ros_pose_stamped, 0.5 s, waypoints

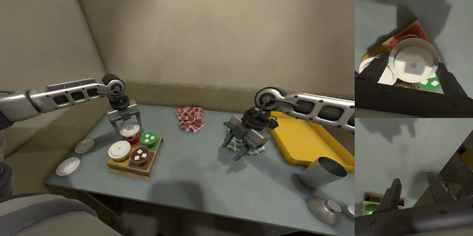R 422 -45 157, -23 20 -95, -66 -75 0, 48. L 394 388 131, 0 0 -100, 83 -56 0, 86. Base. Camera 118 33 531, 69 29 -66, 39 -92 0
right_pose: {position: {x: 0.4222, y: -0.0449, z: 0.1571}, orientation: {x: -0.923, y: 0.352, z: 0.146, w: 0.053}}
right_gripper: {position: 0.0484}
left_pose: {position: {x: 0.3938, y: 0.3880, z: 0.1314}, orientation: {x: 0.884, y: 0.468, z: 0.001, w: 0.001}}
left_gripper: {position: 0.0864}
base: {forward: 0.0000, left: 0.0000, turn_left: 0.000}

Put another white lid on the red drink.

right_pose: {position: {x: 0.4222, y: -0.0450, z: 0.1570}, orientation: {x: -0.923, y: 0.352, z: 0.147, w: 0.053}}
left_pose: {position: {x: 0.3996, y: 0.4054, z: 0.1325}, orientation: {x: 0.884, y: 0.467, z: 0.003, w: 0.000}}
left_gripper: {position: 0.0825}
